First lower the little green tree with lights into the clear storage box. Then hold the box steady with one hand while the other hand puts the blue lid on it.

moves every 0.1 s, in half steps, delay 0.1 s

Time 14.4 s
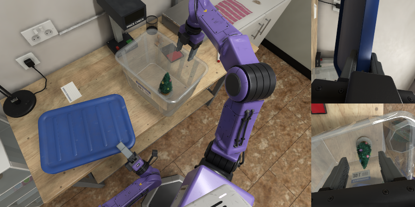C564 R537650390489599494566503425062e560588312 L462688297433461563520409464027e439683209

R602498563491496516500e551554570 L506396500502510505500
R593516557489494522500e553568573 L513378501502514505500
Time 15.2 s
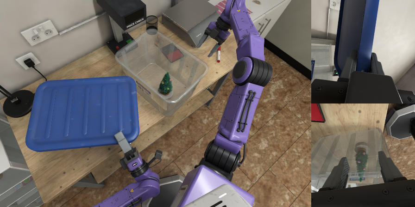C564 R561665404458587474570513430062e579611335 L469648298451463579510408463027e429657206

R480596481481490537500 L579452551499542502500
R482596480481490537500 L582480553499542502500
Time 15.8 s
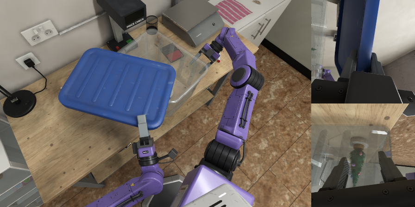C564 R555692399435562456570525433062e586633342 L492638310487466593494406465027e431652210

R477516471499500502500e500480494 L576506520500540500500
R482502480e497474492 L573504542500540500500
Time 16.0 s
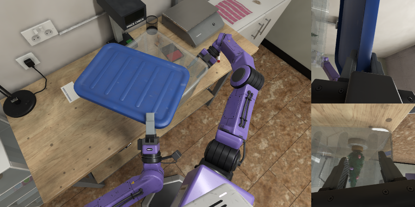C564 R552696395434560455569525433062e586632342 L500639312501467594488406467027e431653211

R485500483e491474494 L566508567500536500500
R491500490 L546512596500526500500
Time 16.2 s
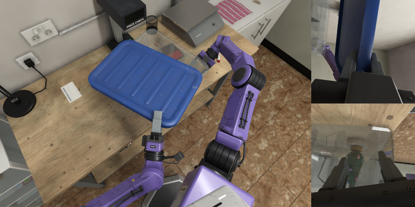C564 R550696393434560455569526433062e586630341 L507639315514468594483406470027e433653213

L522516612501514498500
L502518619
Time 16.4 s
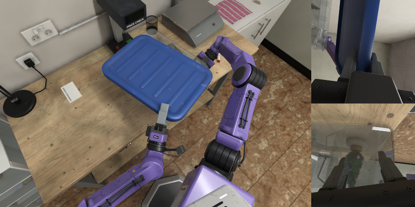C564 R549696392434560455569526433062e585628341 L513640323524469592480406474027e436654217

L491518613
L488516588e551532544
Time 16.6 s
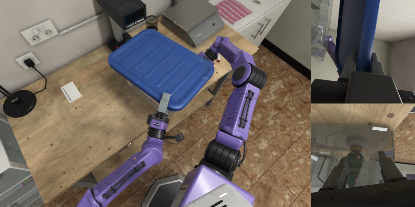C564 R549696392434560455569526433062e585627341 L513641335527469591478406475027e441657223

L488510562e539528531
L491506533e524522516
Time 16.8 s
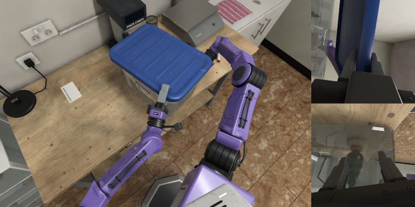C564 R549696392434560455569526433062e585627341 L513643344527469591478406475027e446659228

L493502512504496501500
hold
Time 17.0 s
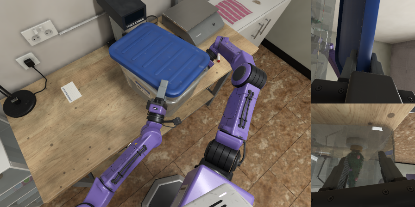C564 R549696392434560455569526433062e585628341 L512644348526470592479406475027e448661230

L499498497504498500500
L501496498505500498500
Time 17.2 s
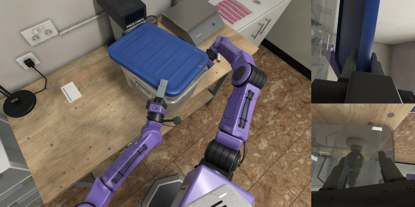C564 R549696392434560455569526433062e585628341 L512644349525470592479405475027e449660230

hold
L499496497
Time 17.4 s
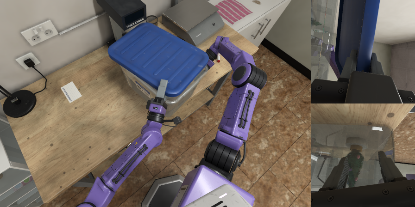C564 R549696392434560455569526433062e585628341 L512644349525470592479406475027e449661230

hold
L500496496506500500500
R500498496
